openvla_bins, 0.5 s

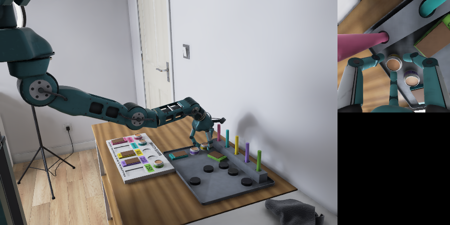R 173 148 1355, 17 88 44, -63 44 -64, 50, tips 0 -34 152, 29 17 152, -29 17 152. Base. Camera 618, -6 -94 -32

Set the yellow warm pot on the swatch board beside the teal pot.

128 131 129 128 128 128 90 128 130 128 126 127 128 129 127 128 128 128 128
